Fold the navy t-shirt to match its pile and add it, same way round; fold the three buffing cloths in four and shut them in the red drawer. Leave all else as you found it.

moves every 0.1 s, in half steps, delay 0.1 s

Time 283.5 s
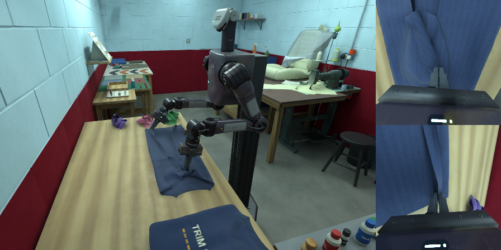C525 R434662583441579482424438479004e553624614 L497660468481598493594520527002e591616505

R500498500
hold
hold
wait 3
Re503500480
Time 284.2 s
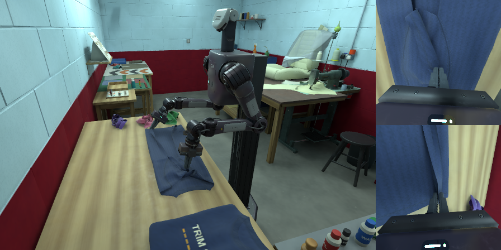C525 R434662583441579482424438479004e553624614 L497661467481598493594520527002e591616505

Re509502459
Re511502448
Re509502448
R501498498500500500531e505500453 L500500500500500500533
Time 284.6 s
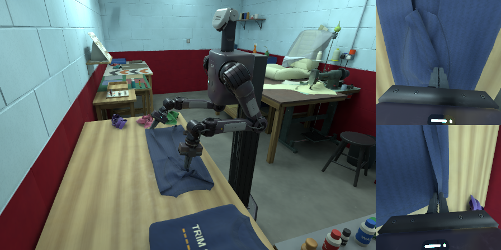C525 R434662583441579481424438479004e554624606 L497661467481598493594520527002e591615505

Re502500471
hold
hold
R503498503 L502498501503500499500
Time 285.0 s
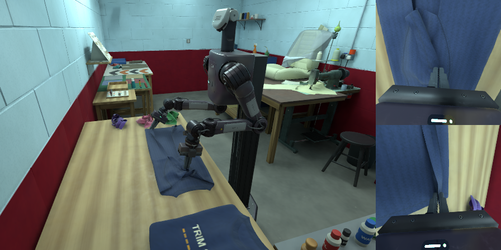C525 R434662583442579481424439479006e555625599 L496661467481598493594520527010e590616505

R506498502
R507506503 L502498501
R506504502 L504496501
R507500503 L504494501501500498500
